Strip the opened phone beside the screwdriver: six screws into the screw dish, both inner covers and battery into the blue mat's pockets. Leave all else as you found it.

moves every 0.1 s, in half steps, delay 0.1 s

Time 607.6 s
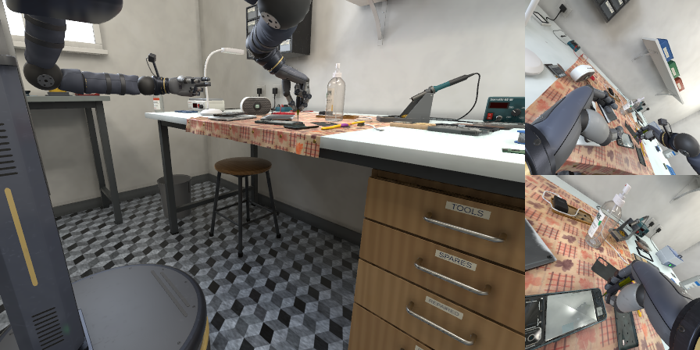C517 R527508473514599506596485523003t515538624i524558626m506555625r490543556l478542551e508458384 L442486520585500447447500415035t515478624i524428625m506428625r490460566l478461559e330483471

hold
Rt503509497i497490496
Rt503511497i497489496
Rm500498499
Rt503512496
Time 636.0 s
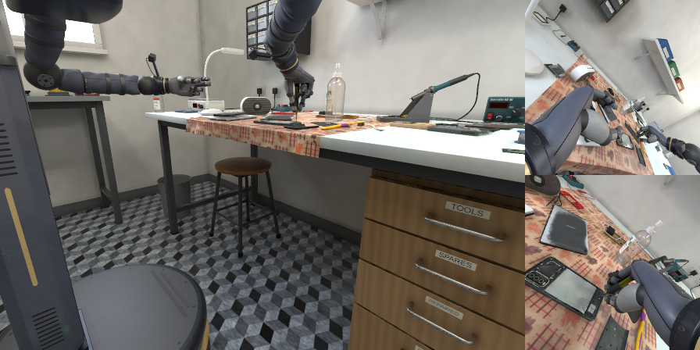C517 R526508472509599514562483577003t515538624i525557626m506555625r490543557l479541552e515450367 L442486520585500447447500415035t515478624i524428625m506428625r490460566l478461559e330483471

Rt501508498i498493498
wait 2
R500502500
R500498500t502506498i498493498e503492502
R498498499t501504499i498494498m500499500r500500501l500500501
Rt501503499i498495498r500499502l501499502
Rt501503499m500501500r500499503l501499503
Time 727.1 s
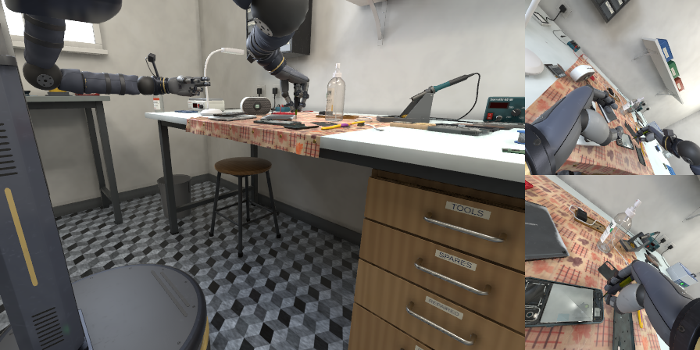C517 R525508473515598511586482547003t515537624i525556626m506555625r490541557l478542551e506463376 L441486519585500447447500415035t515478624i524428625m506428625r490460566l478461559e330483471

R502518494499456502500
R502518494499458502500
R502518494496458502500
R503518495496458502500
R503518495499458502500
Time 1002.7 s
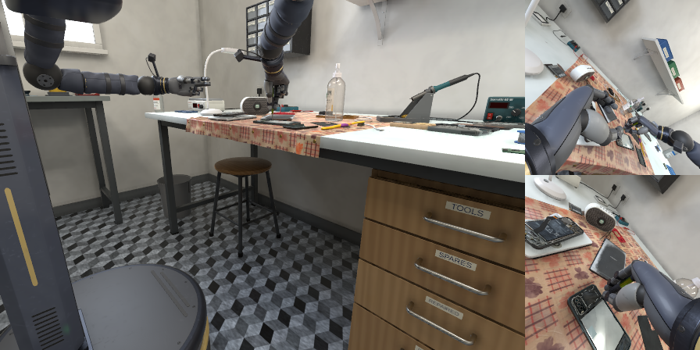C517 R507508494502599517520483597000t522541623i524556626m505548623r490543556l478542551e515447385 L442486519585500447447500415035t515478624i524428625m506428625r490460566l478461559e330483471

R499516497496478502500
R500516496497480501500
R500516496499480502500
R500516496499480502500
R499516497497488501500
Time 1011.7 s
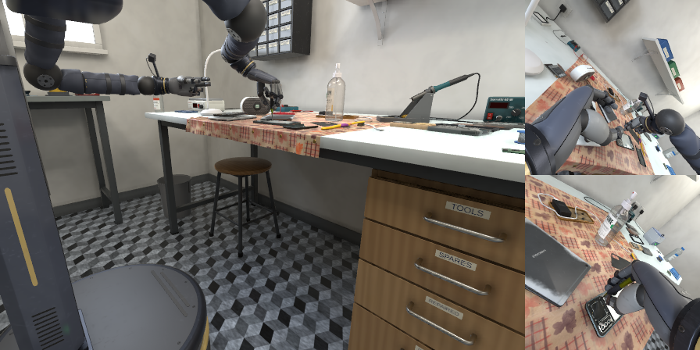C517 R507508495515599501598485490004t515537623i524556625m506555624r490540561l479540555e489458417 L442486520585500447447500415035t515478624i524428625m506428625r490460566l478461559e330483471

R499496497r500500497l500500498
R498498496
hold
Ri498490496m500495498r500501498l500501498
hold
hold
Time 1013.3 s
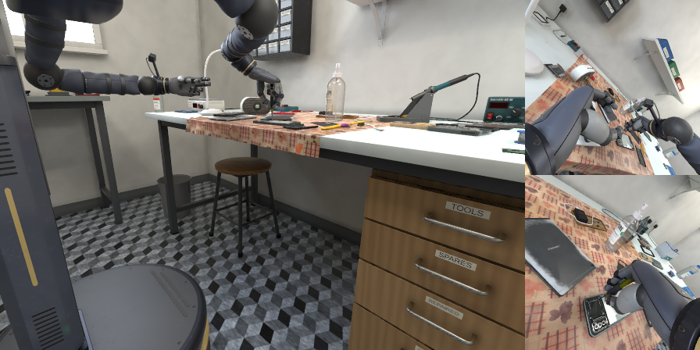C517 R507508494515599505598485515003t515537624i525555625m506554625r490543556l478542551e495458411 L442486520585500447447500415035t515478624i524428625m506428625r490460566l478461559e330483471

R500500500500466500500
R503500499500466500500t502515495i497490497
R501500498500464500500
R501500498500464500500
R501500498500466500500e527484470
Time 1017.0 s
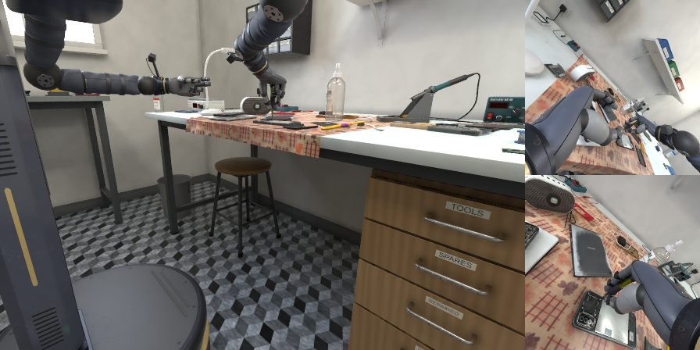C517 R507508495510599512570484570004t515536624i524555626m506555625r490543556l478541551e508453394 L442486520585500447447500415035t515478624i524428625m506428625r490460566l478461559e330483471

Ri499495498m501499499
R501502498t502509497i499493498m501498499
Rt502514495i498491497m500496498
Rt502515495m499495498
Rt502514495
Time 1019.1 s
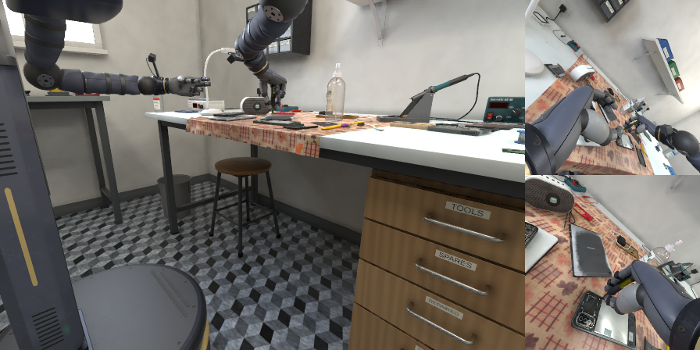C517 R507508495510599512570484570004t515536624i524555626m506555625r490543558l478541552e508453394 L442486520585500447447500415035t515478624i524428625m506428625r490460566l478461559e330483471

Rt502511497i498493497
Rt502513496i498491497m500496499
Rt503515495i498491496m500495498
Rt503514495
Rt503512496i498492497m499496498
Rt502511496r500501499
hold
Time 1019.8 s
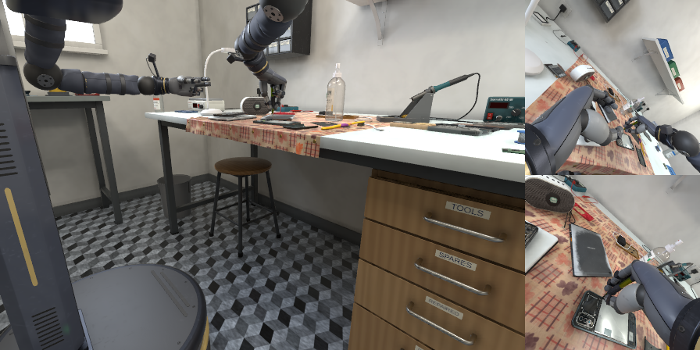C517 R507508495510599512570484570003t515536624i524555625m506555625r490543556l478541551e508453394 L442486520585500447447500415035t515478624i524428625m506428625r490460566l478461559e330483471

hold
R501500498t503512496
R501496498
R500496500t502511497
Rt502509497i498493497m501498499
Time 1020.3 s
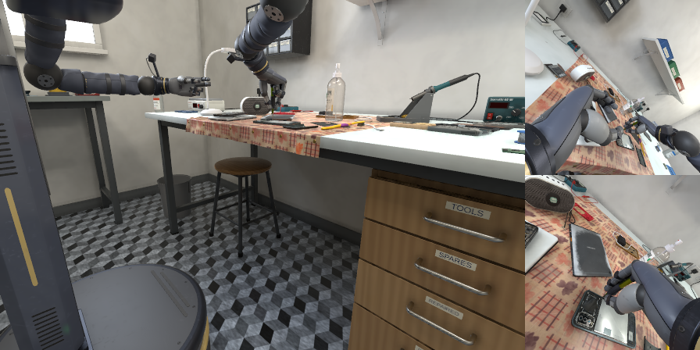C517 R507508494509599512570485570003t515536624i524555626m506555625r490543556l478541551e509453394 L442486520585500447447500415035t515478624i524428625m506428625r490460566l478461559e330483471

hold
hold
R500502500
R500506500
Rt502511497
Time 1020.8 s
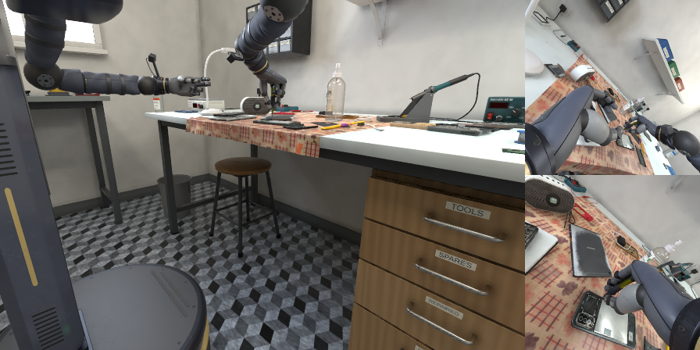C517 R507508495510599512570485570004t515536624i524555625m507555625r490543556l478541551e508453394 L442486520585500447447500415035t515478624i524428625m506428625r490460566l478461559e330483471

Rm499497499
Ri498492497
Rt502512496
Rm500496498
Rt502513496i498491497
hold
Rt502512496
Rt502511496i497492497m500497499
Rt502510497i498493497
Rt502509497m500498499
Rt502508497i498494497
hold
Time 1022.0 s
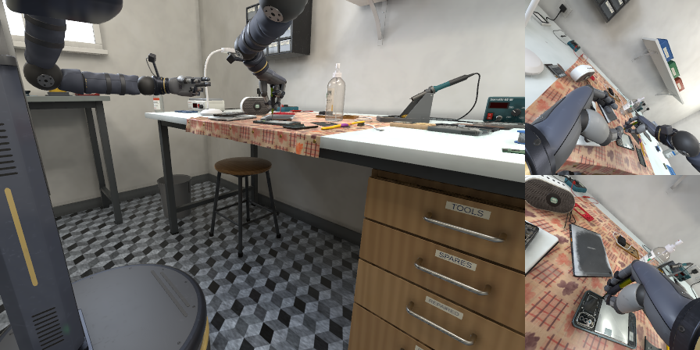C517 R507508495509599512570484570004t515536624i524555625m506555625r490543556l478541551e508453394 L442486520585500447447500415035t515478624i524428625m506428625r490460566l478461559e330483471

R501504498t502510497i498493498m500497499
R499510497t502514495i498491496m500495498
R500516496t502516495i498489496m500494498
R500518496
hold
Rt502514495i497491496
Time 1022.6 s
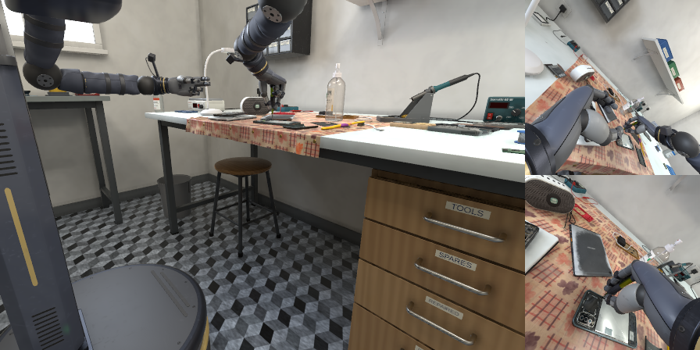C517 R507508494510599513569484570002t515537624i525554625m506555625r490543556l478541551e508453393 L441486519585500447447500415035t515478624i524428625m506428625r490460566l478461559e330483471

Rt502512496i497492497m500496498
Rt502510497i497493498
Rt502509497m500497499
Rt502508497i498493497m500497499
Rt502507498
Rt502507498i498494497m500498499
Rt502509498i498493498m500497499
Rt502512496i498492497m500496498
Rt503513496i498491497m500495498
Rt502512496i498492497
Rt502510497m500496499
Rt502509497i497493497m500497499
Rt502508497
R502518497497496501500i498494497
R502518497497492501500
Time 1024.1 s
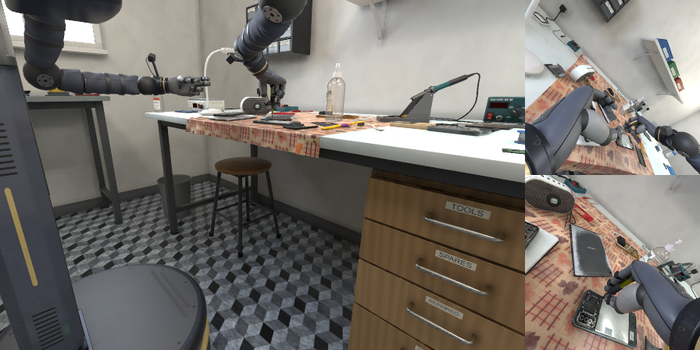C517 R507508494510599513569483570003t515537624i524554626m507556625r490543556l478541551e508454393 L442486519585500447447500415035t515478624i524428625m506428625r490460566l478461559e330483471

R502518497499490502500t502511496i498492497m500496498
R502516497499486502500t503516494i497490496m499494497
R502516497497482501500t503518494i497489496m499493497
R502518497497480501500t502518493i497488495e511488490
R502516497497478501500i498489496m500492496
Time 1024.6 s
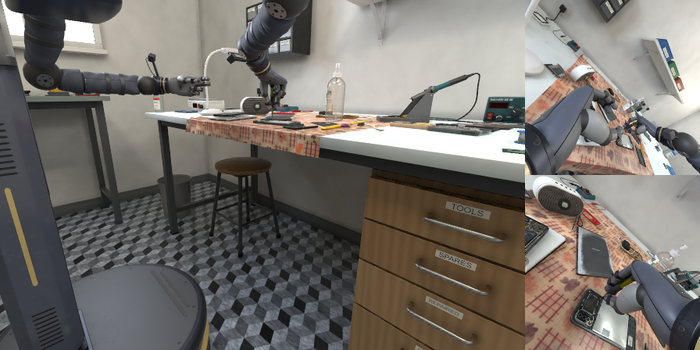C517 R507508494508599514561483578002t516537623i524555625m506555625r490543556l478541551e510452391 L442486519585500447447500415035t515478624i524428625m506428625r490460566l478461559e330483471

R503516495497474501500t501517494i498490496
R503516495499472502500
R502516497499470502500t500515495m500494497
R502518497497470501500t499513496i497491497m500495498
R499518497497470501500t499512496i497492497
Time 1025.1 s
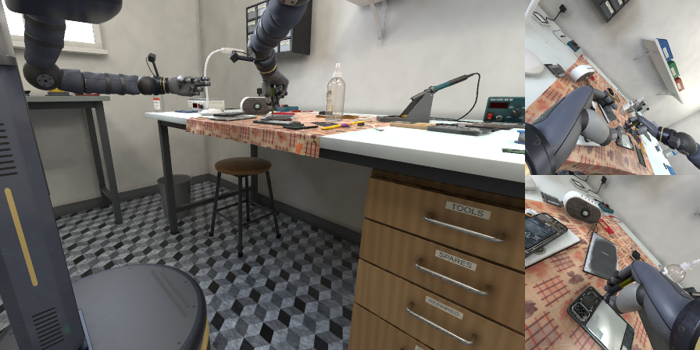C517 R507508494505599516540483590002t517538624i525555626m506554624r490543556l478541551e514447387 L442486519585500447447500415035t515478624i524428625m506428625r490460566l478461559e330483471

R499518497496470502500t498511496i498492497m500496498
R502518497496468502500t498509497i498493498m500497499
R500518496499468502500t498507498i499493498e512462510
R499518497499470502500m500498499e511458516
R499518497497470501500t498506498i499494498e508456522
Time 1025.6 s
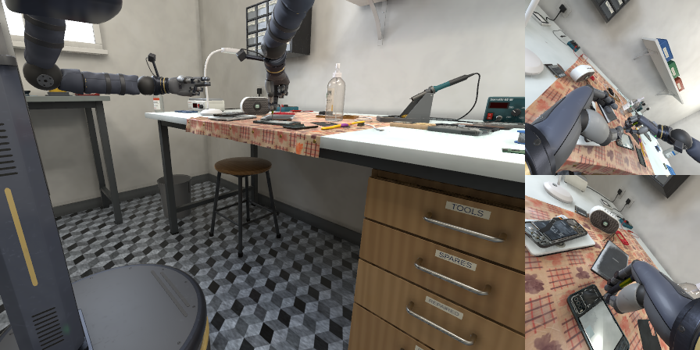C517 R507508494500599516513484598003t517537624i524556626m506554625r490543556l478541551e517438388 L442486519585500447447500415035t515478624i524428625m506428625r490460566l478461559e330483471

R499518497497470501500t498505498e504456527
R502518497497470501500t498504498i498495498m500499499r500499501l501500501e500476519
R502518497497470501500m500499500r500499502e495512504
R502518497497470501500t499507498i498494498m500498500
R500518496497470501500t499512496i498492497m500496498r499500500
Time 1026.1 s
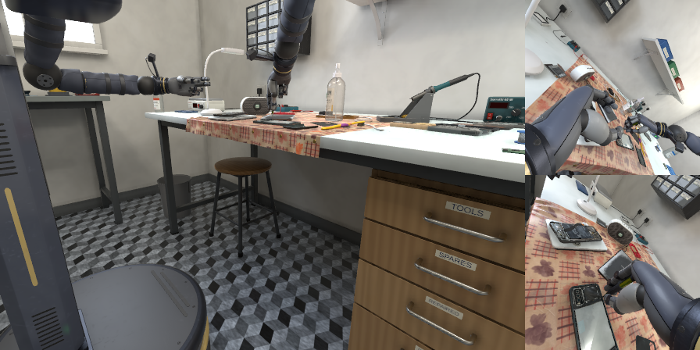C517 R508508494496599516485484598003t516536624i524555626m506555624r490543557l478541552e519431392 L441486520585500447447500415035t515478624i524428625m506428625r490460566l478461559e330483471

R500518496497470501500t500517494i497490496m500494497
R499518497497472501500t499515495l500500499
R499516497497474501500t499514495r500501499
R499516497497476501500t499513495i498490496m500495498
R499518497497480501500t499512496i498491497
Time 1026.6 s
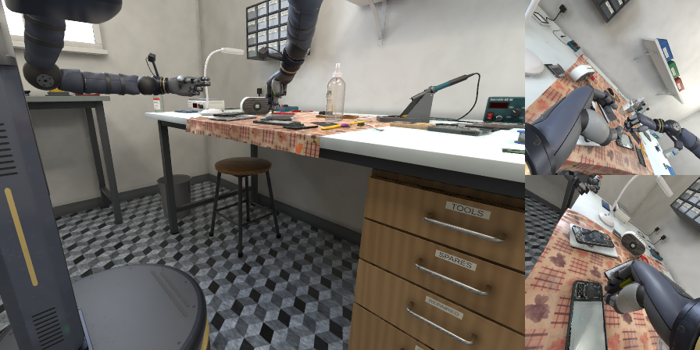C517 R508508494492599514461484591002t516538624i524555626m506554624r490543557l478541551e516440392 L442486519585500447447500415035t515478624i524428625m506428625r490460566l478461559e330483471

R499518497497482501500t499511496r500500499
R499516497497486501500m500496498
R499518497499490502500t499510497i498492497
R499518497500494500500m500496499
Rt499509497m500497499
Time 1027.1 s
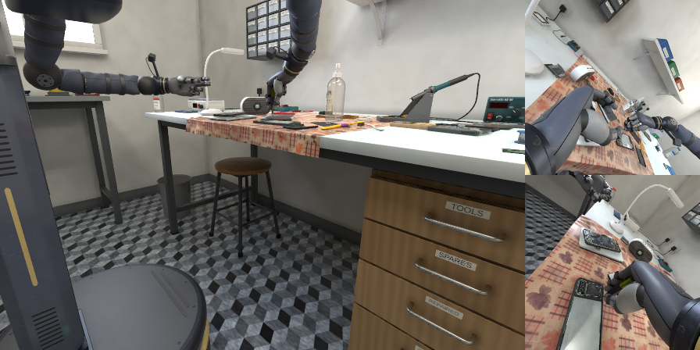C517 R508508494490599513449484584002t516537624i524555626m506554624r490543556l478541551e513442395 L442486520585500447447500415035t515478624i524428625m506428625r490460566l478461559e330483471

R499516497497498501500i499493497
Rt499508497
Ri499494498m501498499
Ri498494498
Rt499511496i498493497m500496498
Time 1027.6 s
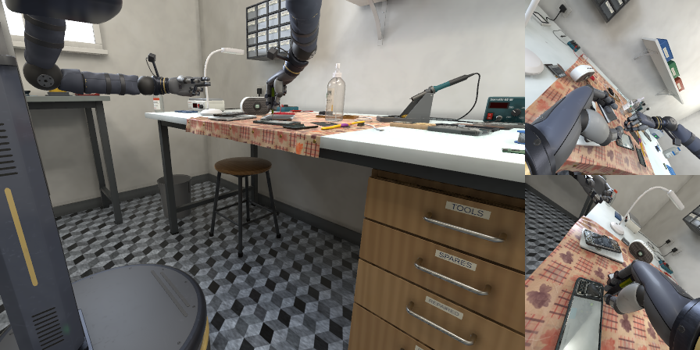C517 R508508494490599513448484584003t516537624i525555626m506554625r490543556l478541551e513442396 L442486520585500447447500415035t515478624i524428625m506428625r490460566l478461559e330483471

Rt499512496i497492497
Rt499510497i498493497
Rt500504499i499497499m500499500
Rt500499500i501500500m501501500
Rt500498500i500502500m501502500
Rt500497500i500503500m500504500
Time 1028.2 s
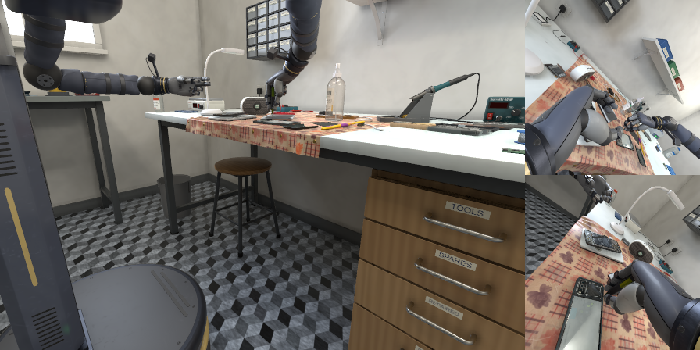C517 R508508494490599513448484584004t516536624i525555626m506555625r490543556l478541551e513442396 L442486519585500447447500415035t515478624i524428625m506428625r490460566l478461559e330483471

R498516496t500496500i500504500m500505500
Rt500492500i500511499m500509500r500498503l500500502
Rt499494500i499509499m500508500r500497504l500499503
Ri499505500m500505501r500498506l501498506
hold
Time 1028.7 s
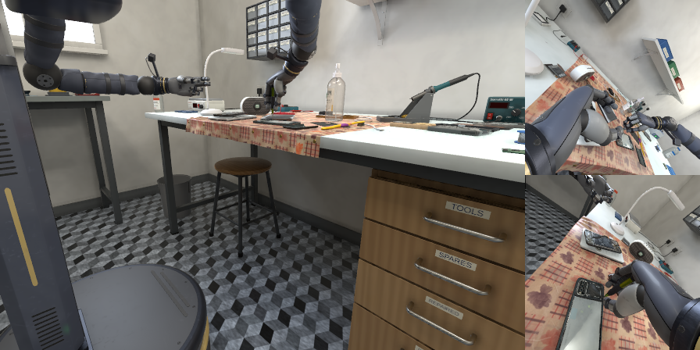C517 R508508494490599513447484583021t516529624i524565625m506564625r490541558l478541553e513442396 L442486519585500447447500415035t515478624i524428625m506428625r490460566l478461559e330483471

R500516496498500499500l500500503
R499518497497516498500r500500502l500500502
R499518497497534498500r500500502e514484478
R499518494497534501500r500500502e514482478
R499518494499528502500r500500502l501500501e511482486
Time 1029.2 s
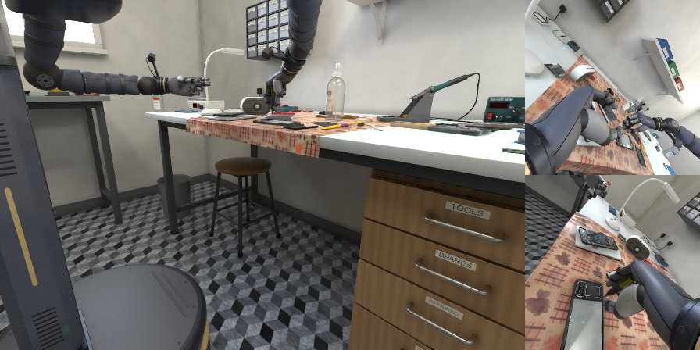C517 R508508494492599513458485590023t515527624i524566626m506566626r490540564l478539558e515440393 L441486519585500447447500415035t515478624i524428625m506428625r490460566l478461559e330483471

R499518497500524500500r500500502
R499518497498522499500
R498518499497522501500l500500501e507458514
R499518497497522501500e506448520
R500518496497524501500e502456523
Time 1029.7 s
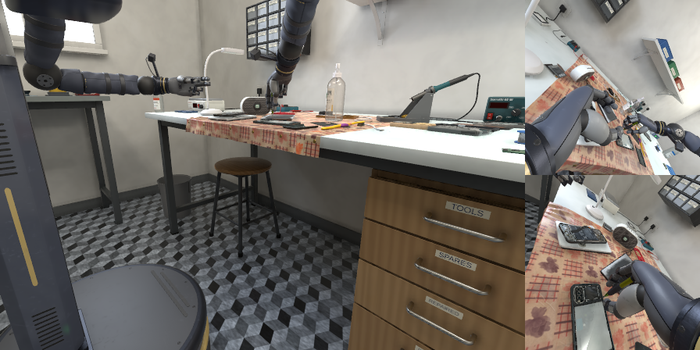C517 R508508494495599516481484597023t515527624i524566626m506566626r490540566l479539559e518431392 L442486519585500447447500415035t515478624i524428625m506428625r490460566l478461559e330483471

R496518495497522501500e500478512
R494518494497522501500e499510497
R498518496497524501500
R499518497497524501500
R502518497497524501500
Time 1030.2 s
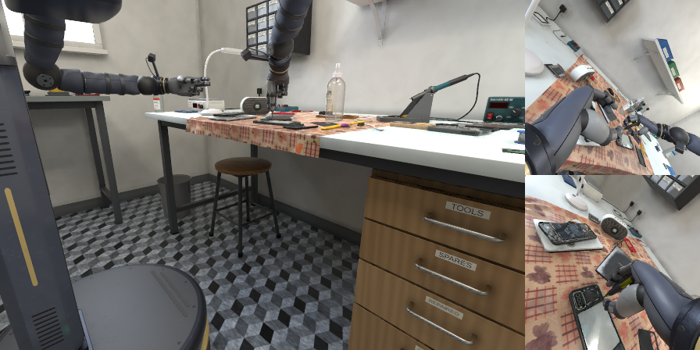C517 R507508494498599516502484599023t515527624i524566626m506566626r490540566l479539560e519428392 L441486519585500447447500415035t515478624i524428625m506428625r490460566l478461559e330483471

R501518498497526501500
R501518498497526501500
R499518497498542499500
R499518497498566499500e471566508
R498518499497580501500e463562528
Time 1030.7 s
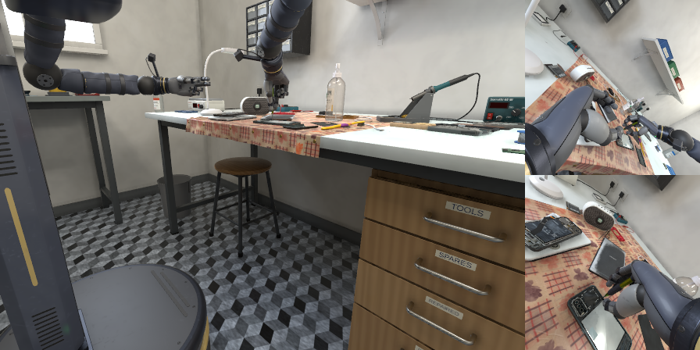C517 R507508494503599516530484594023t515527624i524566626m506566626r490540566l479539560e516440389 L442486519585500447447500415035t515478624i524428625m506428625r490460566l478461559e330483471

R496518502497584501500e457554548
R498518503498584499500e450546563
R499518502498584499500e443538570
R499516502497584501500e437530576
R499516502497584501500e430524579
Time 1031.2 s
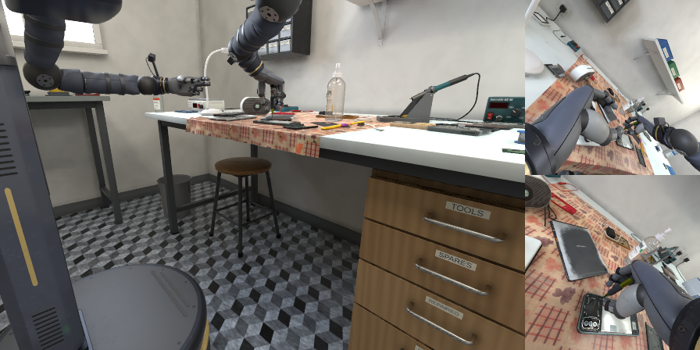C517 R507508495513599510587484547023t515527624i524566626m506566626r490540566l479539560e505453402 L441486520585500447447500415035t515478624i524428625m506428625r490460566l478461559e330483471

R499516502497572501500e436516570
R499516502497556501500e445508555
R498516499497534501500e464504534
R499516497499514502500
R502516497499504502500
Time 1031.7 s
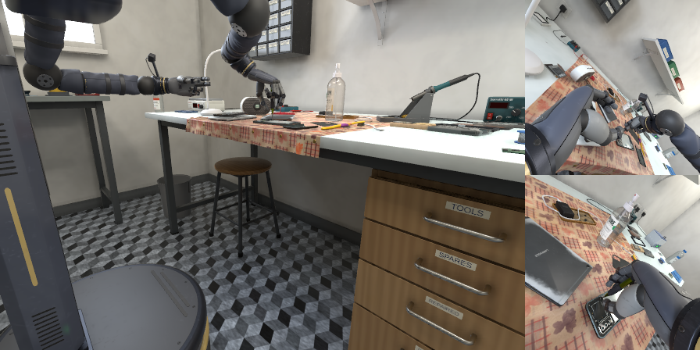C517 R507508495516599501598484492023t515527624i524566626m506566626r490540566l479539560e491455418 L441486520585500447447500415035t515478624i524428625m506428625r490460566l478461559e330483471

hold
hold
hold
hold
hold
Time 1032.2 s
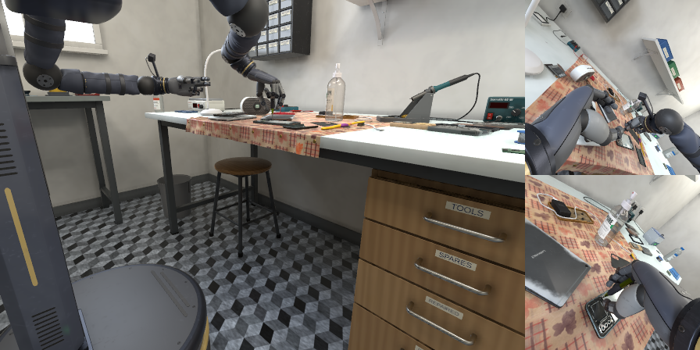C517 R507508495516599501598484490023t515527624i524566626m506566626r490540566l479539560e491455418 L441486519585500447447500415035t515478624i524428625m506428625r490460566l478461559e330483471

Rt500503501i500494500m500494500
hold
Rt500504501i500494500m500494500
Rt500506500i500494500m500494500
Rt500506500
Rt500506499
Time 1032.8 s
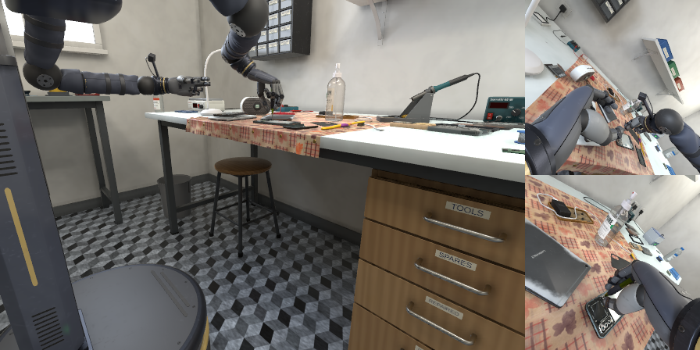C517 R507508495516599501598484490010t515533625i524558626m506558626r490540566l479539560e491455418 L441486519585500447447500415035t515478624i524428625m506428625r490460566l478461559e330483471

Rt500505498i499497498m500498498r500500499l500500499
Rt501510497i499494498m500495497r500500497l500500498
R498514499t501513495i498493497m500493496l501500497
R500506500t502515494i498492497r500500497
R500500500m499493497r500500497l501501497
R500496500
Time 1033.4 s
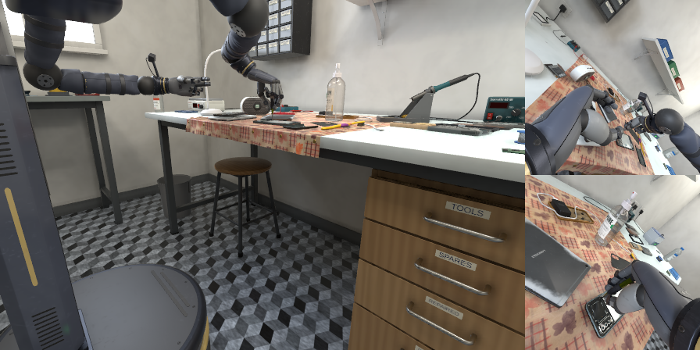C517 R507508495515599501598485490004t515537624i524556625m507556625r490540563l479539557e491455419 L442486520585500447447500415035t515478624i524428625m506428625r490460566l478461559e330483471

R500494500t501514495r500500497l500500498
R498496499t501515495i498491497m500493497r500500497l500500498
R497498498l500500498
Rr500501497l500501498
hold
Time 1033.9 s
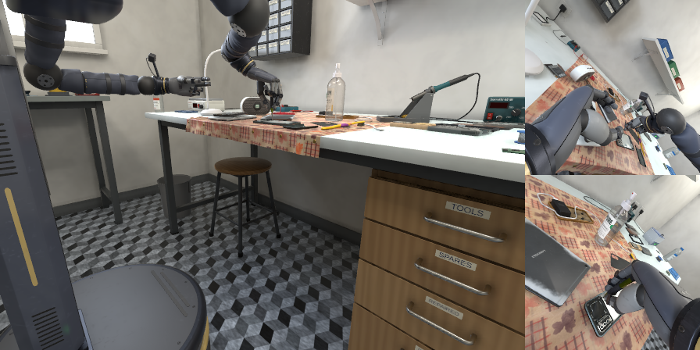C517 R506507495515599500598485490003t515537624i523556626m506555625r490540559l479540553e491455418 L442486520585500447447500415035t515478624i524428625m506428625r490460566l478461559e330483471

hold
Rt501514495r500501499l500501499
hold
hold
R502500501500504500500t501513496i499492497m500494497r499501499l500500499
R502502501501508498500
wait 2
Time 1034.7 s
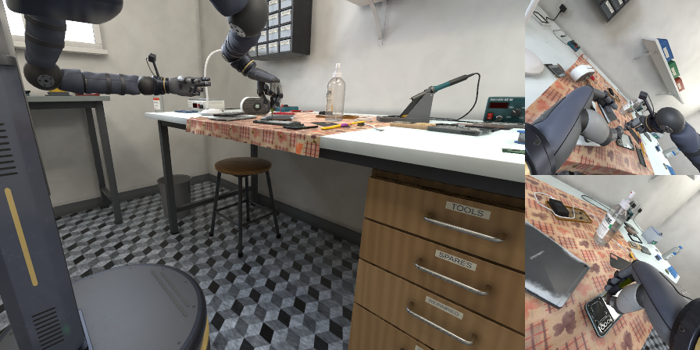C517 R507508495516599500598485487003t515537624i524555625m506555625r490542556l478542551e490455419 L442486520585500447447500415035t515478624i524428625m506428625r490460566l478461559e330483471

Rt501512496i498494498m499495497r500501500
Rt501511497i498495498
Rt501510497m500496498
hold
Rt501509497
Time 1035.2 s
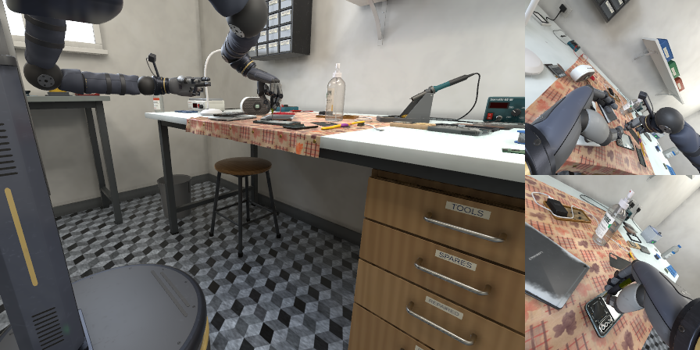C517 R507508495516599500598484487004t515537624i524556626m506555625r490543556l478542551e490455419 L442486520585500447447500415035t515478624i524428625m506428625r490460566l478461559e330483471

hold
Rt500508497i499495498
hold
hold
Rt501511496i498494498m499495497
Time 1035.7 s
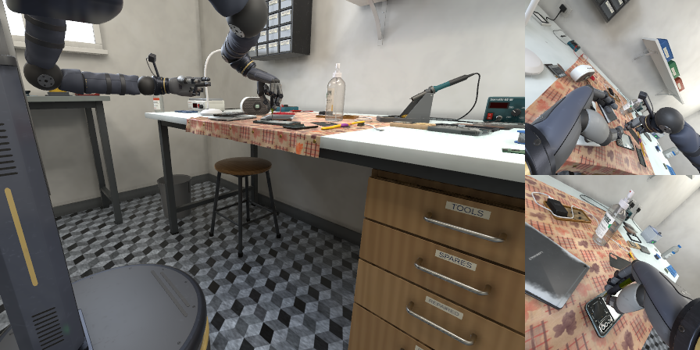C517 R507508495516599500598484487004t515536624i524556625m506555625r490543556l478542551e490455419 L442486520585500447447500415035t515478624i524428625m506428625r490460566l478461559e330483471

R502500501t501514495i498493497m499493496
Rt501515495i498492497
hold
Rt501516494m500493497
R500500500
R500502500
R500504500
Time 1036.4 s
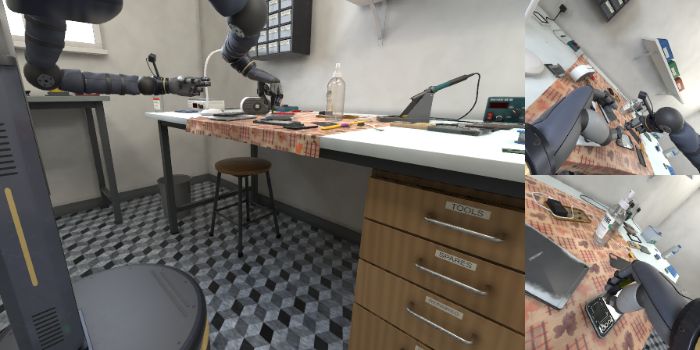C517 R507508495516599500598484487003t515537624i524556625m506555625r490543556l478542551e490455419 L442486520585500447447500415035t515478624i524428625m506428625r490460566l478461559e330483471

Rt501514495
hold
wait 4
R500498500t501513496
R500496500
R500496500
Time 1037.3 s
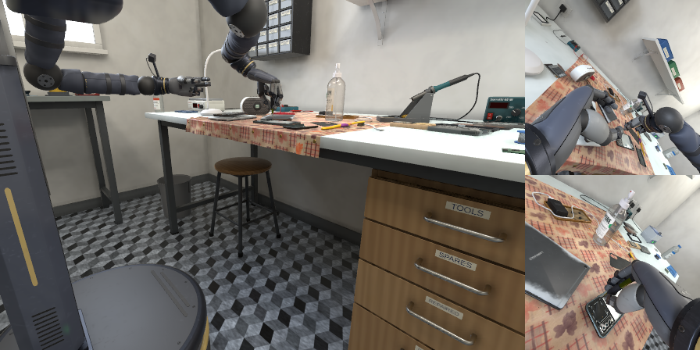C517 R507508495516599500598484487003t515537624i524556625m506555625r490543556l478542551e490455420 L442486520585500447447500415035t515478624i524428625m506428625r490460566l478461559e330483471

R498498499t501512495i498493497m500494497
Rt501511496i498494498m500495497
Rt501510497m500495498
R500502500t501512496m500495497
R500506500t501514495i498492497m500494497
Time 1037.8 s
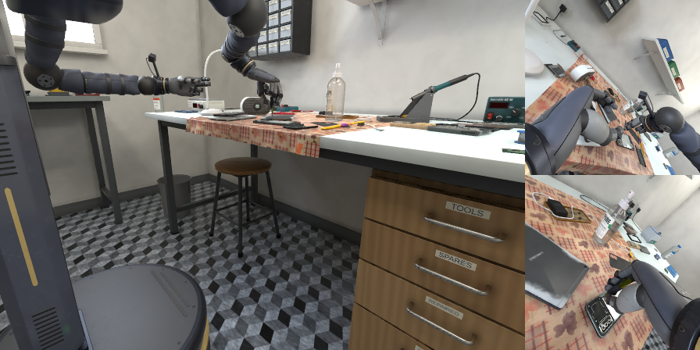C517 R507508495516599500598484487004t516537624i524556626m506555625r490543556l478542551e490455419 L442486520585500447447500415035t515478624i524428625m506428625r490460566l478461559e330483471

Rm500493497
Rt501513496
hold
Rt500512496m499494497
Rt500511496i499493498
Rt500510497i499494498m500495498
